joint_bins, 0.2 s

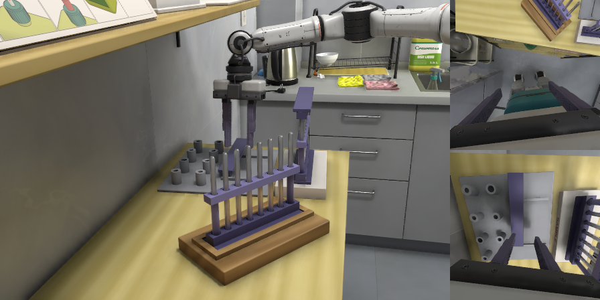R joints 87 59 -95 59 -80 80 -66, 538 -481 88, 5 12 -99, -91 41 1, 51. L joints 121 18 -72 123 -51 94 -68, 210 35 327, 0 0 -100, 0 -100 0, 128. Torso joints 387. Camera 600 649 493, -2 -94 -35, -100 4 -4

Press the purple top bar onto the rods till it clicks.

127 117 125 100 120 133 97 102 128 128 128 128 128 128 128 255 128
